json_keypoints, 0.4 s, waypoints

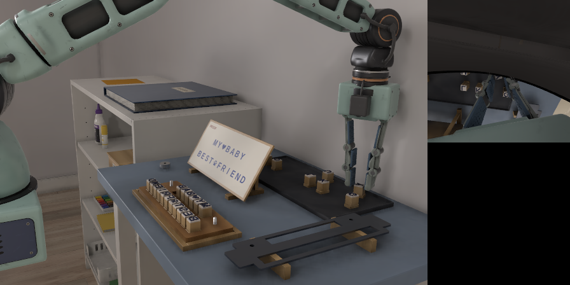R 679 -97 47, 0 0 -100, 42 -91 0, 25. Base. Camera 59 -674 333, 44 86 -26, 89 -46 0
{"arm": {"points": [679.6, -97.0, 166.6, 669.8, -76.7, 46.6, 689.0, -117.7, 46.6]}, "base": [0.0, 0.0, 0.000]}

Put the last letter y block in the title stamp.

{"arm": {"points": [680.3, -96.8, 158.1, 674.0, -83.7, 38.0, 686.5, -110.3, 38.1]}, "base": [-0.1, -0.2, 0.000]}
